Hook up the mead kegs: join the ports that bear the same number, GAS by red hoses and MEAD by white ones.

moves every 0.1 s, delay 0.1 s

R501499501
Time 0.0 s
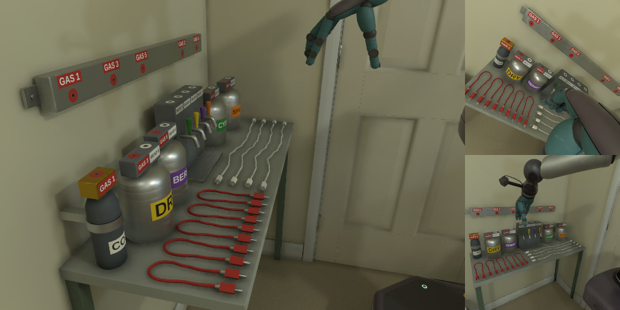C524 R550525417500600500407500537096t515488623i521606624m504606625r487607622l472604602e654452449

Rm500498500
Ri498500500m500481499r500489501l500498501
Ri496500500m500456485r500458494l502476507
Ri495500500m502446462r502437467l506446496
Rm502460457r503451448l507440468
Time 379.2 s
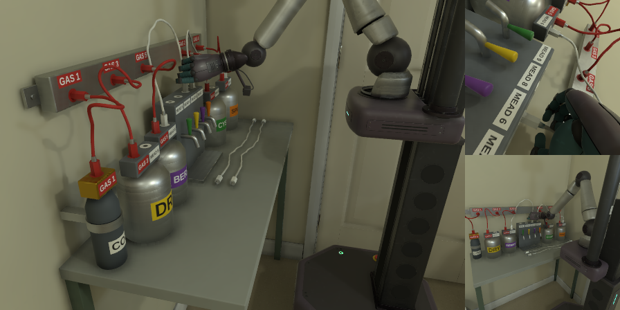C524 R461556520417530548450500413010t518529606i517565608m506543574r490540566l479539559e569467533

R525499487496502498500
R529502485492504496500
R529508483487507494500
R528513483483510492500
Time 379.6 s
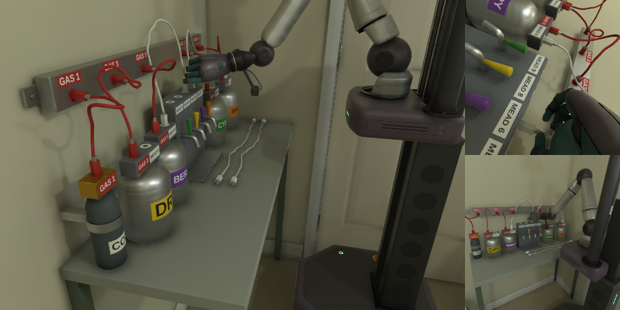C524 R468556516419534548448497415010t518529606i517565608m506543574r490540566l479539559e571465530

R527517483480511491500
R526519484479512490500
R526519485479512490500
R526519485479512490500
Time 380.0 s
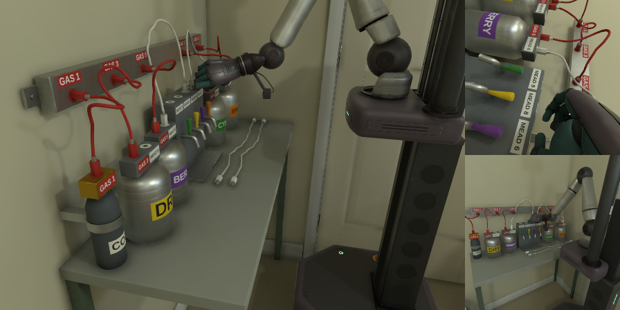C524 R476562511428551548438485423010t518529606i517565608m506543574r490540566l479539559e573463528

R526519484479512490500
R524520484479512491500e497502503
R523522485480512490500
R520523486480512490500
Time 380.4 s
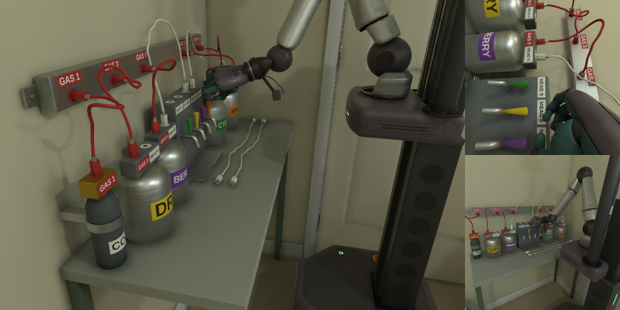C524 R484569506440567543427476436010t518529606i517565608m506543574r490540566l479539559e573463527

R519524486480512490500
R517525485479513490500
R517525486479513490500
R516525486480513490500
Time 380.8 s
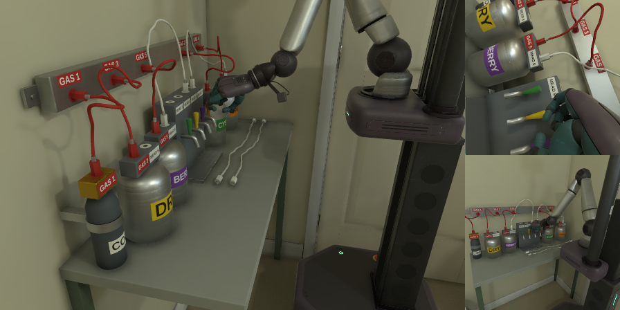C524 R489577501453582534417471453010t518529606i517565608m506543574r490540566l479539559e570465528

R517526486480513490500
R516526486480513490500
R516527487480513490500
R514527487480513490500e482522518
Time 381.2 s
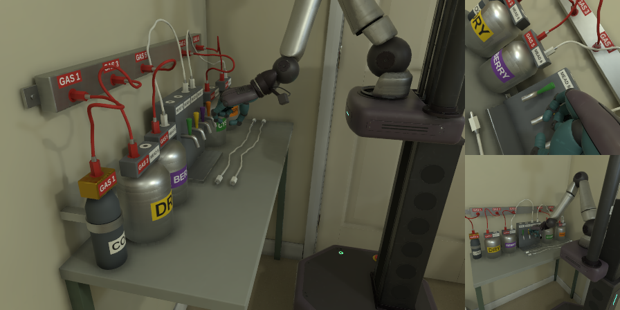C524 R495586495466592520408472471010t518529606i517565608m506543574r490540566l479539559e565469531

R511529488480514490500
R509530489480514490500
R507531490481514490500
R506532490481514490500
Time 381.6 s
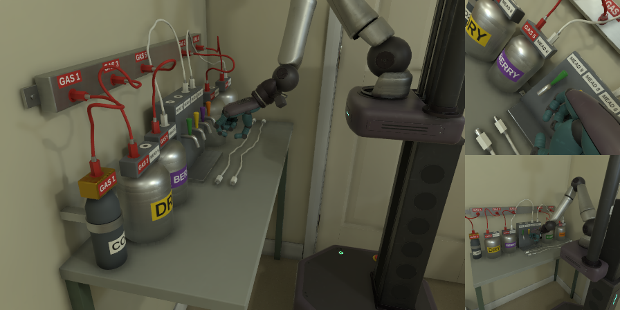C524 R498595491477597504403478490010t518529606i517565608m506543574r490540566l479539559e559476536

R505532490481514490500
R506533490481514490500
R505532490481514490500
R505531490482514491500e485540523
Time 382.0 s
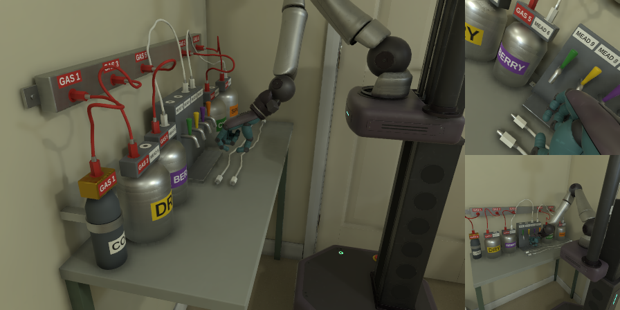C524 R500605487487598487401488509010t518529606i517565608m506543574r490540566l479539559e553486542

R505525492485512492500e489535521
R504519494488509494500e493528517
R503512497
R502506498
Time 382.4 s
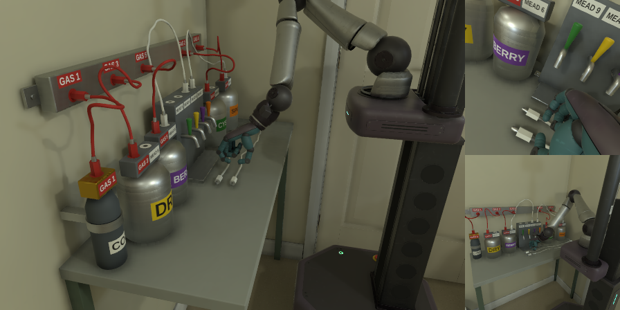C524 R501613484492596472403498522010t518529606i517565608m506543574r490540566l479539559e549497549

hold
hold
hold
R500505498t500496500i500504500
R499512496
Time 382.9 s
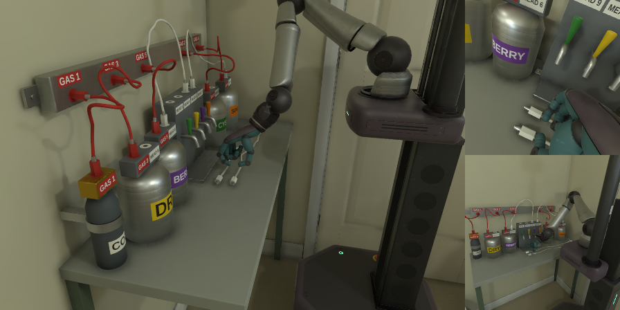C524 R501614484492595470403500523010t518529606i517565608m506543574r490540566l479539559e549499550

R499519493499500499500
R499522492
R502521492
R504517494500499500500
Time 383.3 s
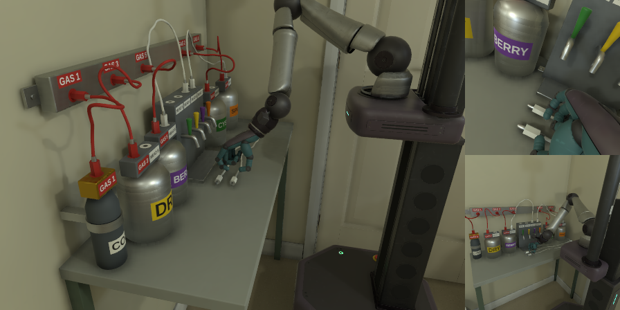C524 R501619482493595470403500523016t518526606i517569608m506544574r490540566l479539559e546504550

R507512495500498500500
R510509497500496500500
R510509498500495500500
R510509499500494500500
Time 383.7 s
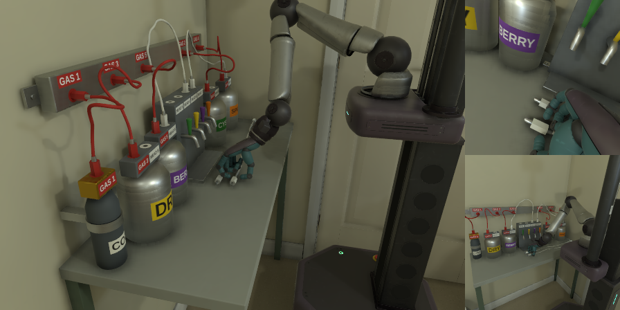C524 R502624480494595470402501522016t518525606i517569608m506544574r490540566l479539559e544509549

R508508500
R506506500500497500500
hold
hold
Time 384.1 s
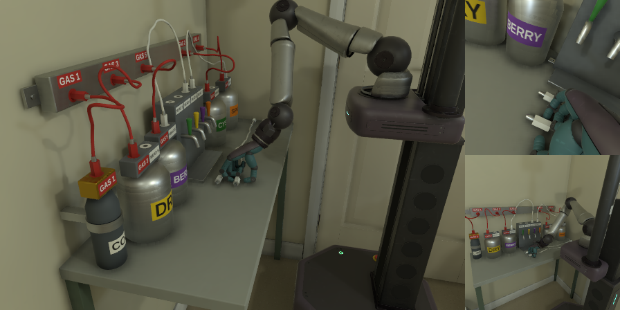C524 R505626480496595469401501517016t518525606i517569608m506544574r490540566l479539559e544512551

R502501500500499500500t499500500i499500500
hold
hold
hold
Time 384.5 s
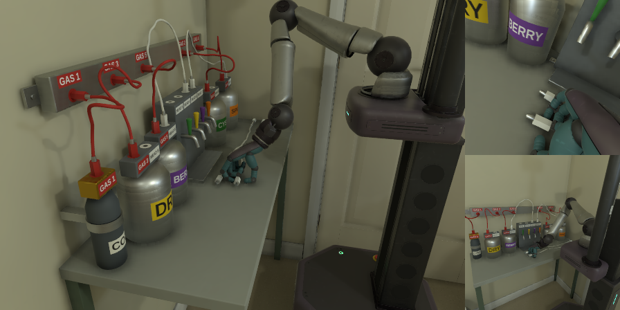C524 R505626480496595469401501516015t517526606i517569607m506544574r490540566l479539559e544512551

Rt500504500i500495500
hold
Ri500501500
Rt500502500
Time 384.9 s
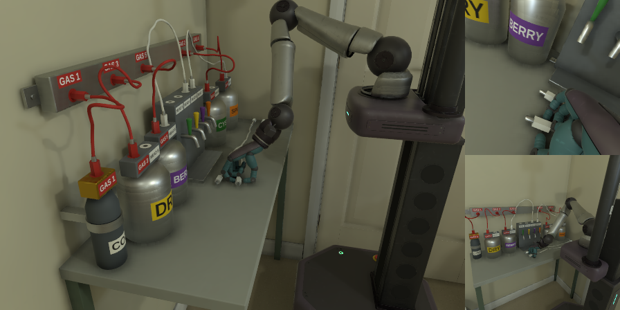C524 R505627480496595469401501515011t518529606i517565607m506543574r490540566l479539559e544512551

Rt500502501
Rt500498500i500500501
R500500500t500501499i501495499m500500499r500500499l500500499
Rt500506497i501491497m500500497r500500497l500500497
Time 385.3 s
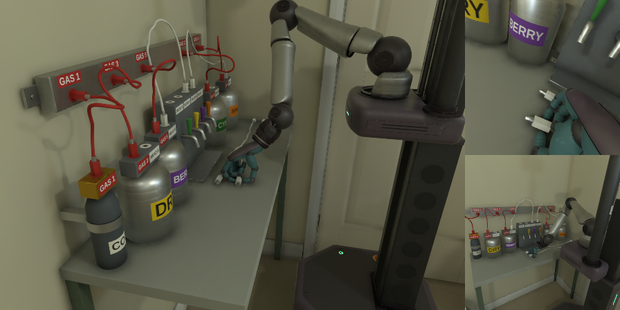C524 R505627480496595469401501515011t518530606i517568607m506543574r490540566l479539559e544512551

Rt501510497i502489496m500500497
Rm500500497r500500497l500500497
Rt500504499i500496499m500500497r500500497
Rt500501500i500499501m500500497r500500497l501501498
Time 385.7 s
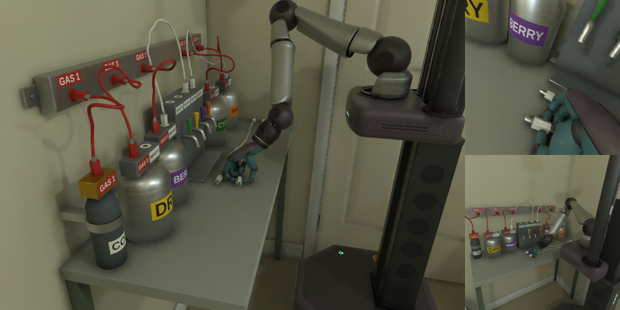C524 R505627480496595469401501515004t518534605i519561605m506544570r490540563l479540556e544512551

Rm500500497r500500497l501501498
Rt500504499i500497500m500500497r500500497l500501498
Rm500500497l500500498
Ri500496499m500500497r500501498l500500498
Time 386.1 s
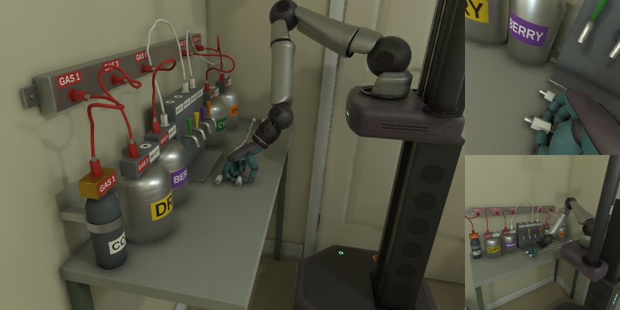C524 R505627480496595469401501515004t518533606i518561607m506544566r491540559l479541553e544512551

R501498500t500504498m500501498l500501498
R501493500m500501498r499501499e503497502
R501484500r499501499
R501474500
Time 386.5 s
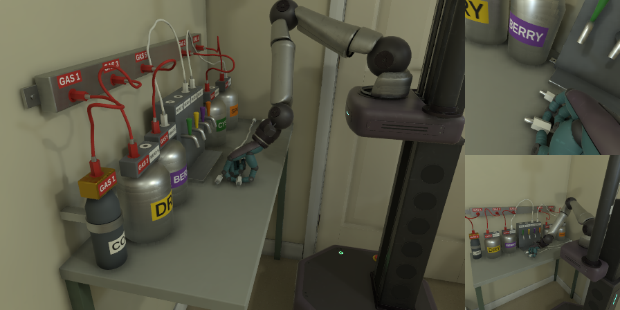C524 R505626480496595469401501515004t518533606i518561607m506545563r490541557l479542551e544511551

R501470501
R501472500t501505498r500502499
R501479500
hold
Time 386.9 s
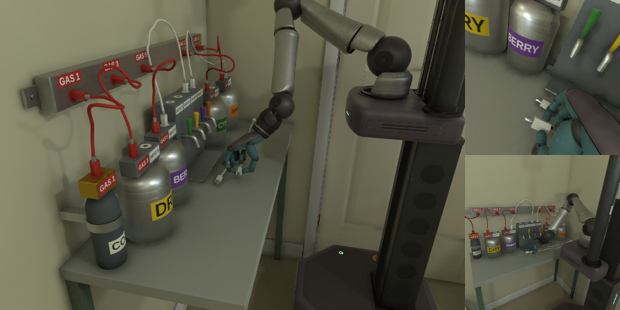C524 R505618480496595469401501516004t518533606i518561607m506545563r490542556l478542551e547503550

hold
hold
hold
R501488492503497503500t500506498i501495499
R501477483506493507500t501509496i502492497m500500501
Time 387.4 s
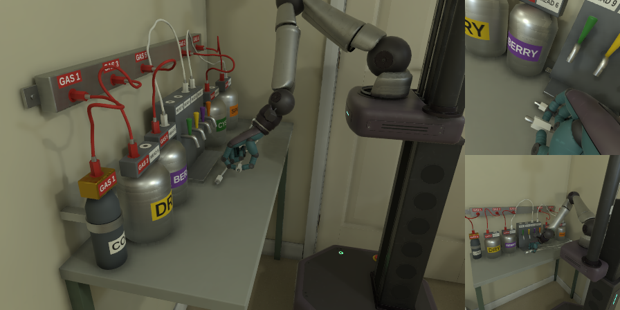C524 R505616480496595469401501515004t518534606i518561607m506545563r490543556l478542551e548500549

R500463472510489511500t501510495i502491496
R500455465513486513500t501510495i501490495m500501500e502462459
R500450461515485515500
R501448459515484515500t501510495
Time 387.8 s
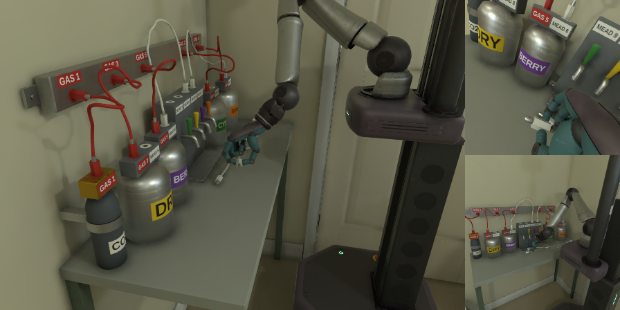C524 R504607473490597477401491506003t518534606i518560607m506545563r490543556l478542551e548492541

R501447459515484515500i502491496
R501447459516483515500
R501447459516483516500e524461457
R501447459516483516500
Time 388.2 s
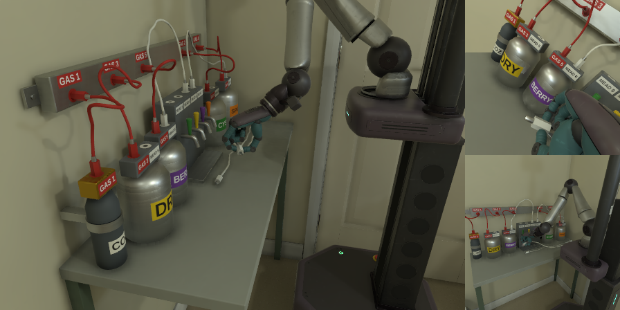C524 R503591461478597491404477486003t518534606i519560607m506546563r490543556l478542551e551478526

R501447459515484516500
R501446459515484515500
R501447459515484515500
R501447460515484515500
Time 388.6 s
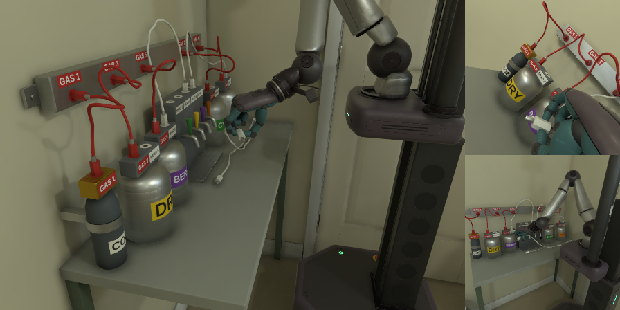C524 R502575449463593502413466465003t518534606i519560607m506546563r490543556l478542551e560467514

R501447460515483516500e530480479
R501447460515483516500e528483483
R501446459515483516500e527485485
R501447459515484515500e526487486
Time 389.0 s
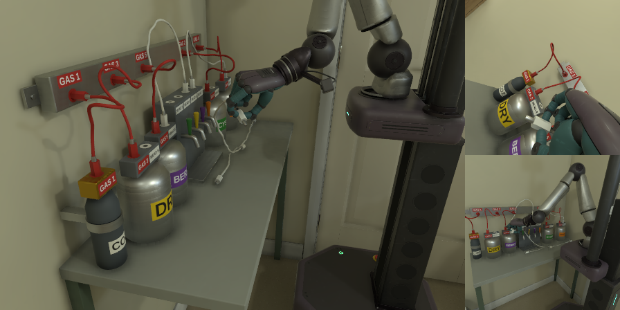C524 R501559437448585509427461445003t518534606i519560607m506546563r490543556l478542551e570460506

R501446459515484516500e524489487
R501447460515484516500e521491489
R500449462515484516500e517493491
R496454465515483515500
